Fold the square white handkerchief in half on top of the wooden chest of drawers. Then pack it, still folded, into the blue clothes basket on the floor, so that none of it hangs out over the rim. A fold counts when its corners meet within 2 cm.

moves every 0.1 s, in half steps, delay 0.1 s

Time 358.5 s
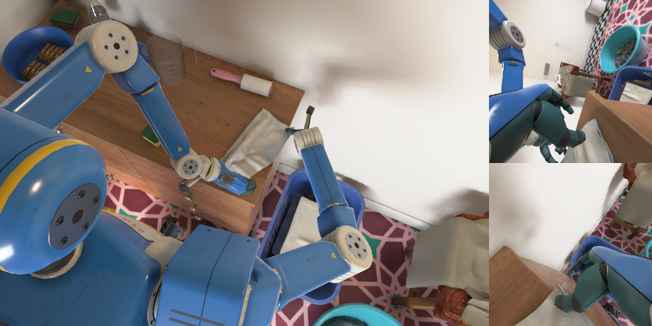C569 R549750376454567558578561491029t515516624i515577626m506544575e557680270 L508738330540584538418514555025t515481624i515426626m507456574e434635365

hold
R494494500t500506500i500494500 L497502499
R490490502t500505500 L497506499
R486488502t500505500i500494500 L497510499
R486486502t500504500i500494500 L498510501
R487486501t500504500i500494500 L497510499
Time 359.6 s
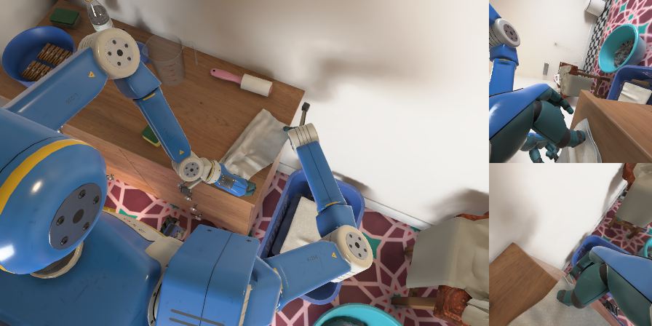C569 R545747377454567558578561491011t515526624i516562626m506544575e557680271 L508743330540584538418514555025t515481624i515426626m507456574e434640364

R489490500t500505500i501493500 L497504499
Rt500505500i501493500
Rt500505500i501493499
Rt500505500i501493498 Lt502501500
Rt500505500i501494498
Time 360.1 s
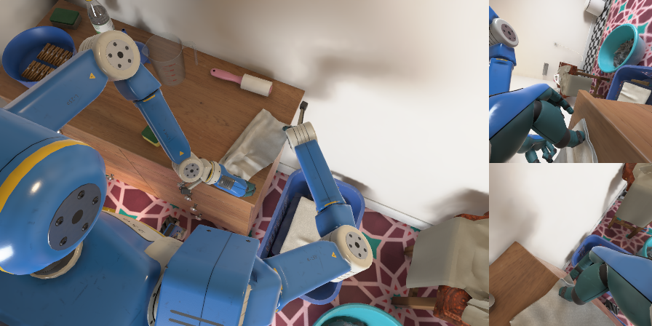C569 R544746377454567558579561491000t515533624i517552626m506544575e557680271 L508744330539584538418514555024t514480624i515426626m507456574e433642364

Rt500505500i500499500
Rt500505500i500501501 Lt503501500
Rt500506499
Rt500507500
Rt500508500
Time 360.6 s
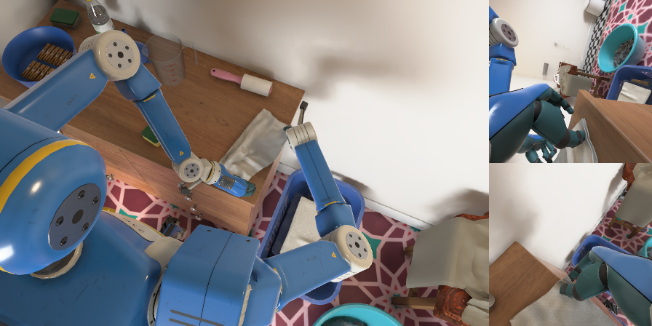C569 R544746377454567558578561491000t515537625i517552626m506544575e557680271 L508744330539584538418514556024t514480624i515426626m507456574e434641364

Rt500505499i500496499 Lt503501501
Rt501509497i501490497m500500498
Rt501509496m500500497 Lt504501501
hold
Rm500500497
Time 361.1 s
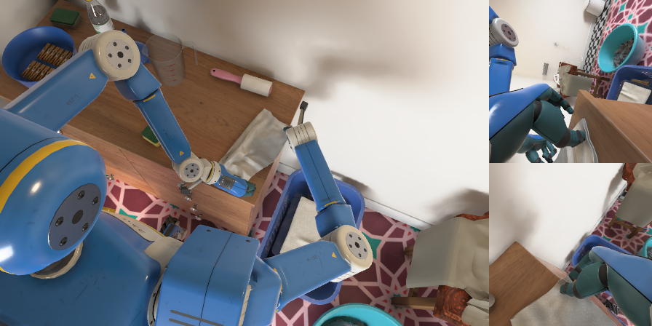C569 R544746377454567558578561491000t515538625i517552626m506544572e557680271 L508744330539584538418514556024t514480625i515426626m507456574e434641364

Rm500500497 L497500499498500501500
R497496499m500500497 Lt504502500
Rm500500497
Rm500500497
Rm500500497 Le485514506
Ri502491497 L497500499e457540516
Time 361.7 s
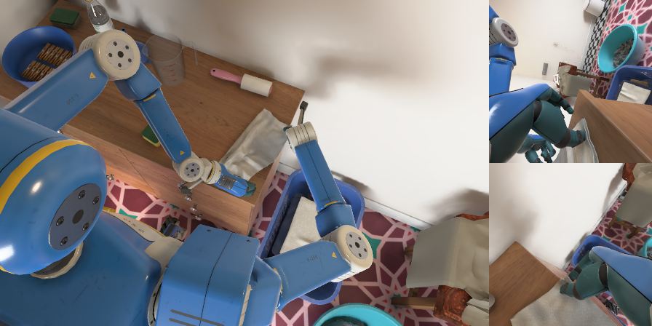C569 R544746377454567558578561491000t515537625i517551626m506544568e557680271 L508744330539584538418513556025t515481624i515426626m507456574e434641364

Rt501511497m500501498 L497500499e430566520
Ri502490497 Le423576517
Le424574510
Rt501512496m500500499 Le427576502
Ri501489496 Lt504501500e430576494
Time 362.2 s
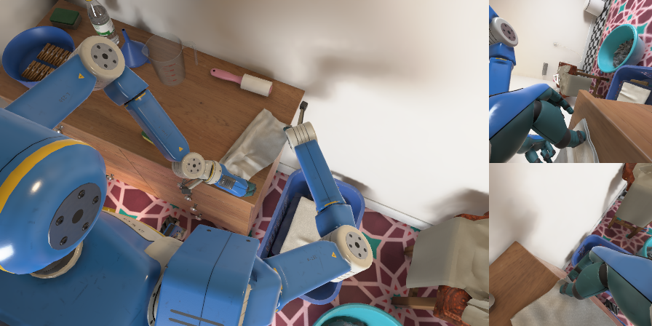C569 R544746377454567558579561491000t515537625i518551626m506545565e557680271 L508744330539584538418513555025t515481624i515426626m507456574e420654368

Rm500500498 Le436576486
Rt501512496 Le438574481
Rt501513496 Le442574475
Ri501489496 Le446572469
Rt501514496 Le450572463
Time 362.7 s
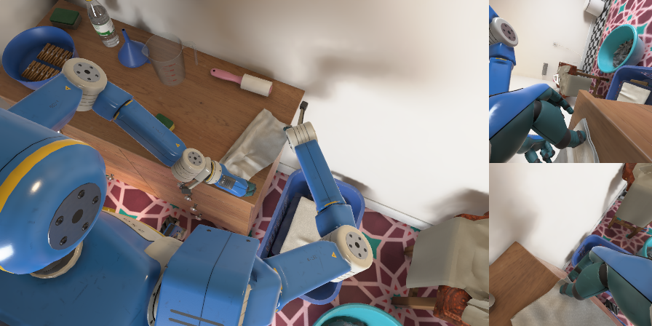C569 R544746377454567558578561491000t515537625i517550625m506545563e557680271 L508744330539584537418513556025t515481624i515426626m507456574e405671365

Le452572457
Ri502488496 L499502498t503500501e464564456
Rt501515495 L507502491503500501500e493542468
L517502484504500505500e520518481
L524504479506500508500t503498500e541508489
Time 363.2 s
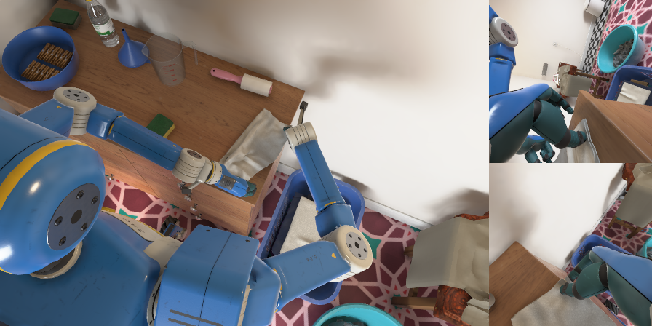C569 R544745377454567558579561491000t515537625i517551625m506545563e557680271 L508744329539584538418513556027t515483625i515426626m507456574e397685356

Rt501511497i502491497m500500501 L528504480506498510500t504496500e549500493
Rm500500502 L525506481509498516500e557494496
Rm500500503 L520506485510498520500t504496500
R499498498t501512496i501489496 L517508489512500523500t503496499
Rt501513496i501488496 L517508489513500525500t503495499
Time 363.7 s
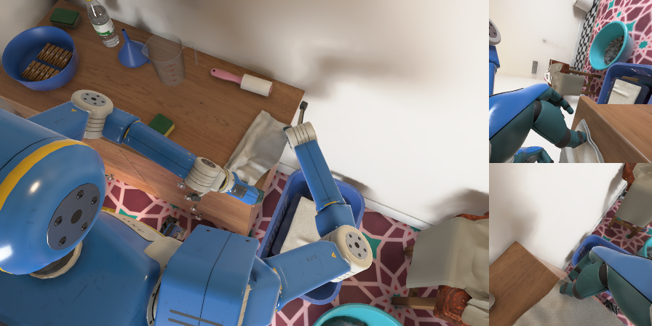C569 R544746377454567558579561491000t515537625i518551626m506545565e557680271 L514745326529585544417499556027t515483625i515426626m507456574e409685355

Rt501514495i502487495m500500499 L517508489513498525500
Rt502516495i503487495 L515506489511498526500
Rt502518494i503485494m500500498 L515506489511498526500
Rt501519494 L515506489513500527500
Ri501485494 L517508489513500527500
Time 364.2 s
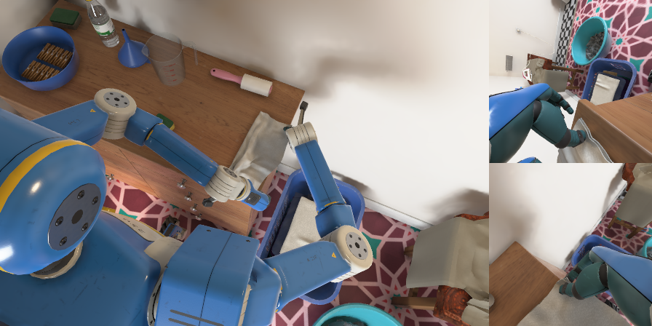C569 R544746377454567558578561491000t516536626i519550625m506545564e557680271 L517747324510584554419475554025t516481624i515426626m507456574e425680352

Rm500500499 L516508491513498525500
L516506491513498525500
Rt502519494 L515506489513498525500t501496500e554496453
L515508489513500525500
L513508490511500521500
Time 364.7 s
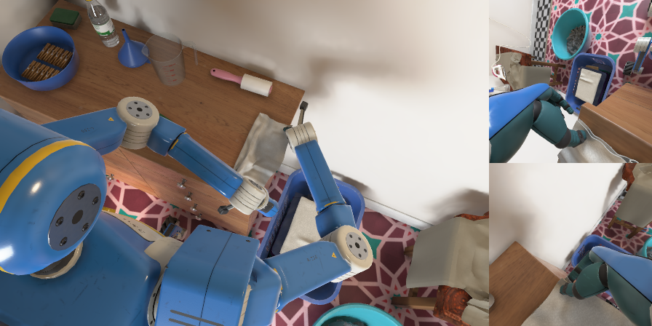C569 R544746377454567558579561491000t515537626i517550625m506545563e557680271 L521749322490577563427451548025t516481624i515426626m507456574e441676343

L510504494510500518500
L507502495507500512500
Lt501495499
hold
hold
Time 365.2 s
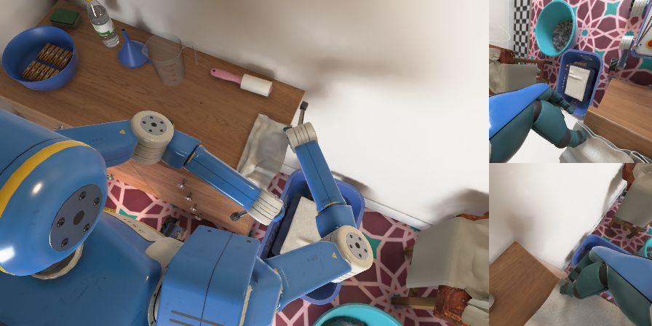C569 R544746377454567558578561491000t515537626i517550625m506545563e557680271 L523750320480570569435438544025t516481625i515426626m507456574e449675334

hold
L503500497
L505500496
L505498496t501495500
hold
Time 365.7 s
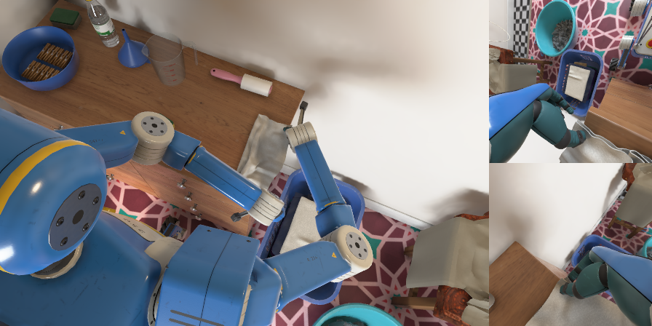C569 R544746377454567558579561491000t515537626i517550625m506545563e557680271 L524750320480570569435438544025t515481624i515426626m507456574e450675334

Lt500495500
hold
Lt500496500
L496498502t501499500i500506500
L493494503t501500500
L492492506t501501500i500506500
L490490506i500506500
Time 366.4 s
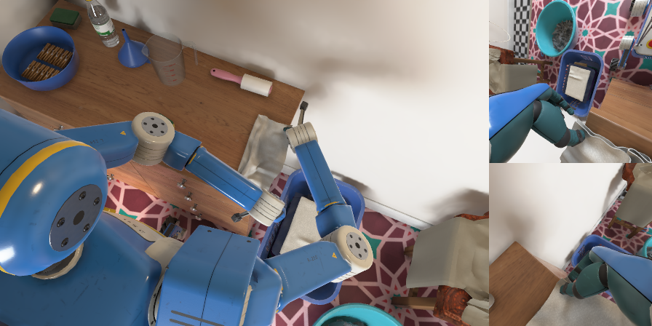C569 R544746377454567558578561491000t515537626i517550625m506545563e557680271 L524749320480570569435438544021t515479624i515430626m507456574e450675334

L490488506i500506500
L489488505i500507500
L489488505i500507500
L489488505i501507500
L491488504i501507500
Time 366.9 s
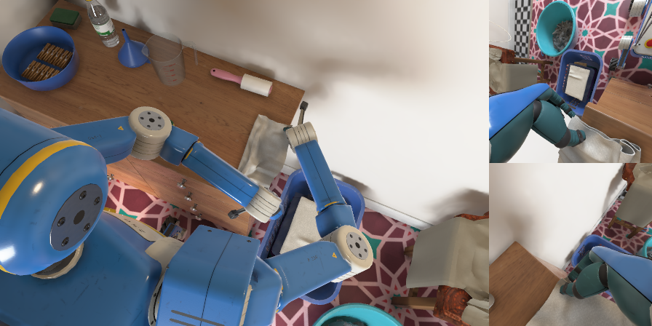C569 R544746377454567558578561491000t515537626i517550625m506545563e557680271 L522747321480570568435438544018t515480624i515439626m507456574e448674337

L491488504i501507500
L491490504i501507499
Li501507498
Lt500497500i500503499
Lt500493499i501505498m500500499
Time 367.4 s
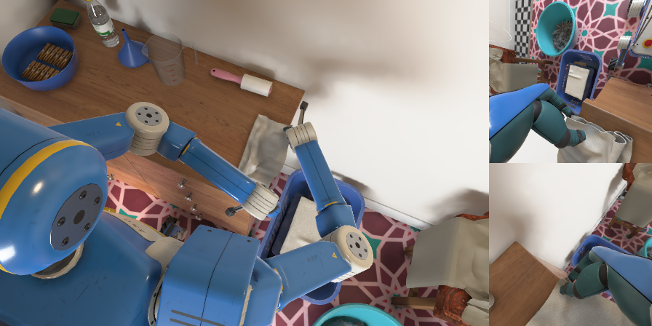C569 R544746377454567558578561491000t515537626i517550625m506545563e557680271 L520746322480570568435439545013t515480624i517449625m507456574e446674339

Lt500489498i501507497m500500497
Lt500489498i501509497
Lt500496499i501505498m500500497
Lt500499500i501505499m500500497
Lt500499500i501505498m500500497
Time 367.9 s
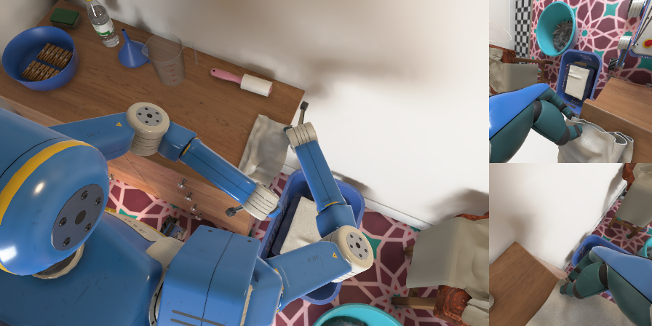C569 R544746377454567558578561491000t515537626i517550625m506545563e557680271 L521746322480570568435439545000t515469623i517453624m507456571e446674339

hold
hold
Lt500498500i501506498
hold
hold
Lt500496500i501507498
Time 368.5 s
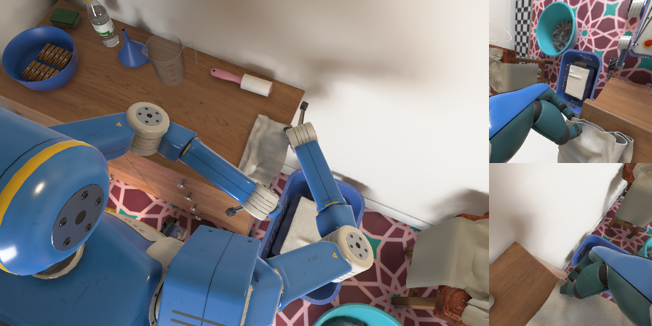C569 R544746377454567558578561491000t515537626i517550625m506545563e557680271 L520746322480570568435439544000t515469623i517453624m507456569e446674339

hold
hold
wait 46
R499488498 L500490500
R503480497 L502482499
R505472496 L505476496
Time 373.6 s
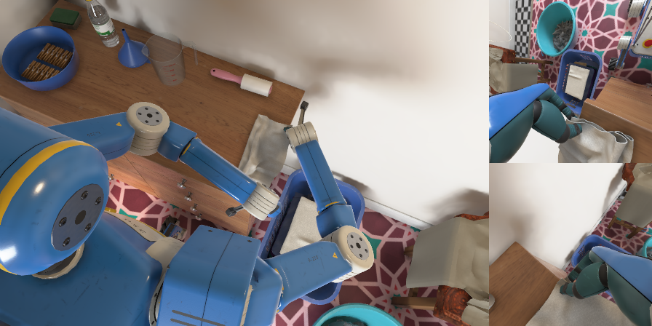C569 R544745377454567558578561491000t515537626i517550625m506545563e557680271 L521745323480570568435438544000t515468624i517453624m507456569e446674339

R505468496499500498500 L507472495499500498500t500495498i501507497m500500498
R504460494500502494500 L507464495498500494500t500497499i501505498m500500497
R502452495501504487500 L506454498495500489500e497472525
R500446496501506482500 L501446497493500483500i501505498e495458539
R497444499500508480500e510478509 L498444501492500482500e491452545
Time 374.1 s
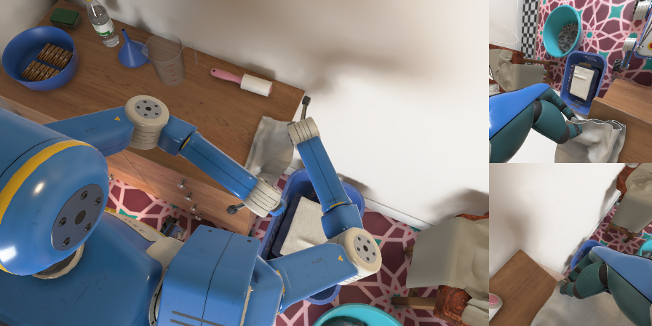C569 R546736376459570559582557490000t515537626i517550625m506545563e560676269 L523737322484573567432443546000t515469624i518454624m507456566e447670342

R497442499500508478500 L497444499492500480500e485454543
R497442497501508476500 L497442499492500480500e479464539
R497438497501508476500 L497438499491500478500e474474537
R497432499502508478500 L500430500489500479500e473482533
R498422501500508478500 L501422502492500480500
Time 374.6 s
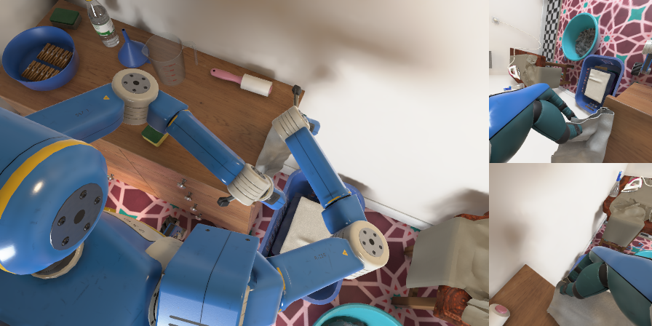C569 R547722375477575562590540484000t515537626i517550625m506545563e562671272 L523723321498579561423460550000t515469624i518454624m507456566e442660352

R499416503500510478500 L502416504492500482500
R500414504500510478500 L502414504492500482500m500499500
R500418504502508480500 L502416504493500483500
R499432503502506484500e503472523 L502430504496500486500
R500448500502506488500 L501448502498500490500
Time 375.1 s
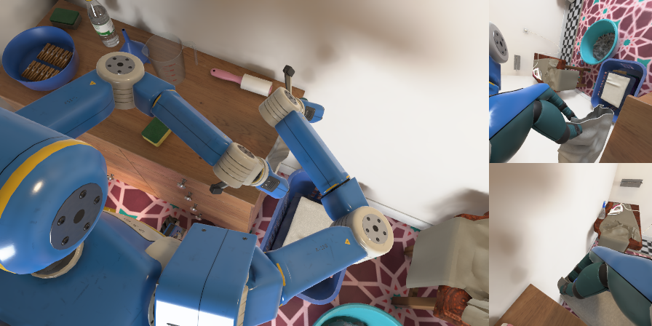C569 R548703377495577563594524478000t515537626i517550625m506545563e563666278 L525703322510583555418476552000t515469624i518454624m507455566e436655359

R500470500 L500470500498500494500
hold
R497496499
hold
hold
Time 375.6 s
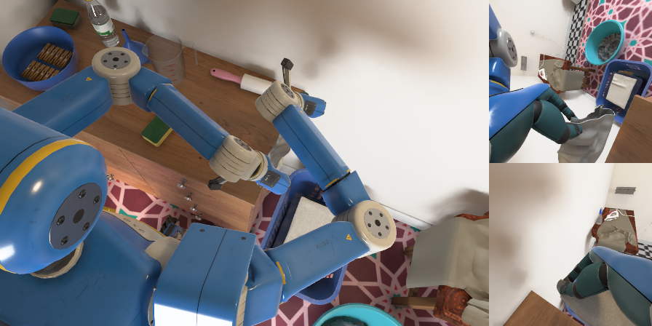C569 R548698377499577564595521476000t515537626i517550625m506545563e563663280 L525698322513583554417479552000t515469624i518454624m507455566e435653361

hold
hold
L496496500
hold
hold
hold
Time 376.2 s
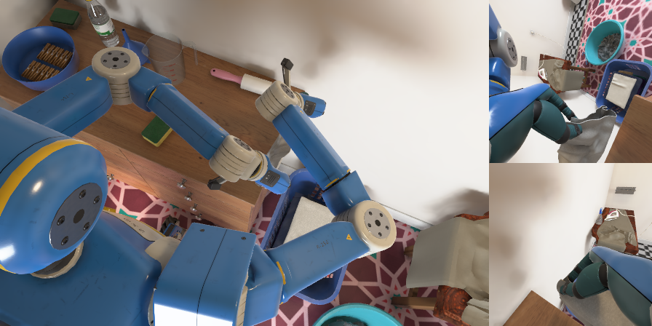C569 R548698377499577564595521476000t515537626i517550625m506545563e563663280 L525698323513583554417479552000t515469624i518454624m507455566e435653361

hold
hold
hold
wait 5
B495498500
B483494500
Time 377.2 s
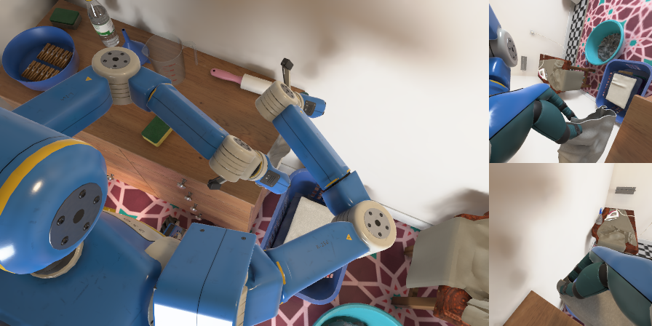C569 R548698377499577564595521476000t515537626i517550625m506545563e563663280 L525698323513583554417479552000t515469624i518454624m507455566e435653361

B469489500
B457485500
B450482500
L499496487 B449482499
B453484499
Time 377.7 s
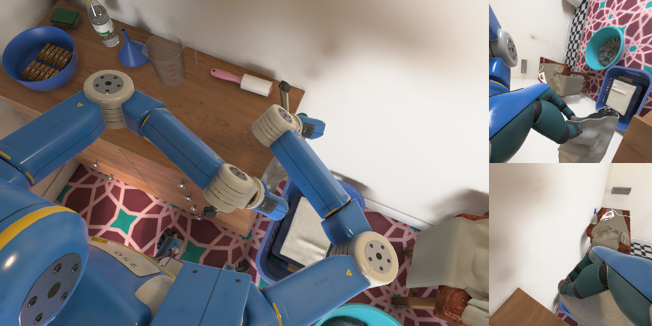C569 R547698358500577564595521476000t515537626i517550625m506545563e562663261 L523698304513583554417479552000t515469624i518454624m507455566e434653342

R500502506 B461487500
B474491500
B489495500
B498492500
B501482500
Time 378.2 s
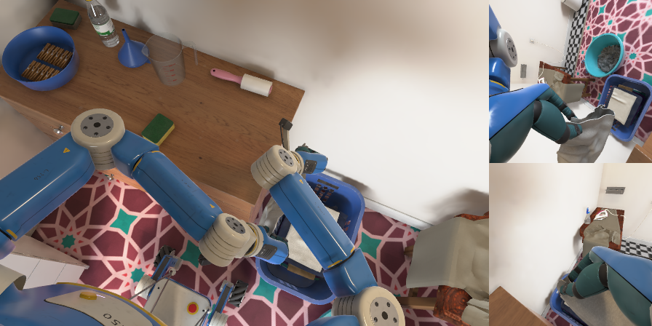C569 R546697338499577564595521476000t515537626i517550625m506545563e560663243 L523698284513583555417478552000t515469624i518454624m507455566e432653323

B501468500
B501456501
B500446501
R516500487501500502500 B500440501
B500438501
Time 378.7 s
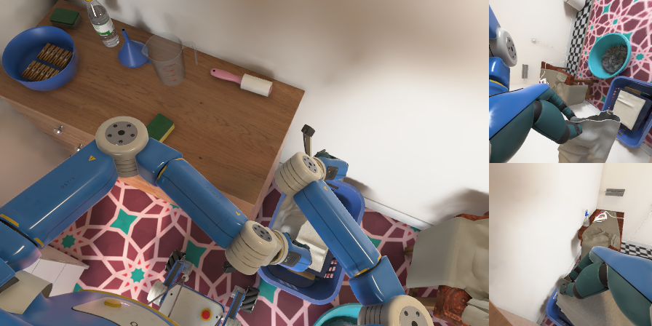C569 R562698332500577564595520476000t515537626i517550625m506545563e578663235 L538698278514583554417479552000t515469624i518454624m507455566e450653315

B500440501
B500445501
B500452501
B500461500
B500472500
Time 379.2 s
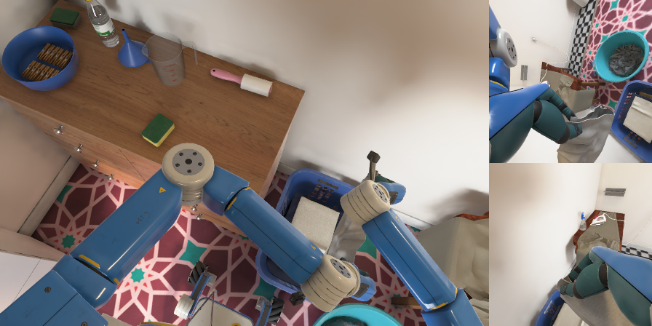C569 R592698319499577564595521476000t515537626i517550625m506545563e607663223 L569699265512583554417478552000t515469624i518454624m507455566e478653303

B500485500
hold
hold
R490494502
hold
